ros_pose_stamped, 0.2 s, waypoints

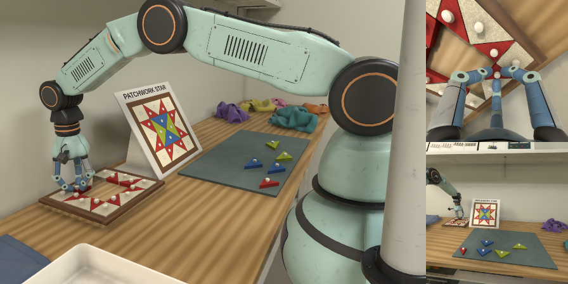R 657 60 38, 0 -1 -100, 98 17 0, 18, tips 0 -18 146, 14 8 146, -15 8 146. Base. Camera -2 550 419, 42 -85 -33, -90 -45 1
pose: {position: {x: 0.6568, y: 0.0597, z: 0.0382}, orientation: {x: 0.642, y: 0.766, z: -0.003, w: 0.002}}
gripper: {position: 0.0185}
thumb: {thumb_x: 0.0000, thumb_y: -0.0177, thumb_z: 0.1462}
index: {index_x: 0.0144, index_y: 0.0079, index_z: 0.1459}
middle: {middle_x: -0.0155, middle_y: 0.0082, middle_z: 0.1460}
base: {forward: 0.0000, left: 0.0000, turn_left: 0.000}

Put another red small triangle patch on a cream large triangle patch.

pose: {position: {x: 0.6569, y: 0.0597, z: 0.0387}, orientation: {x: 0.642, y: 0.766, z: -0.003, w: 0.002}}
gripper: {position: 0.0239}
thumb: {thumb_x: 0.0000, thumb_y: -0.0191, thumb_z: 0.1462}
index: {index_x: 0.0188, index_y: 0.0111, index_z: 0.1465}
middle: {middle_x: -0.0171, middle_y: 0.0099, middle_z: 0.1461}
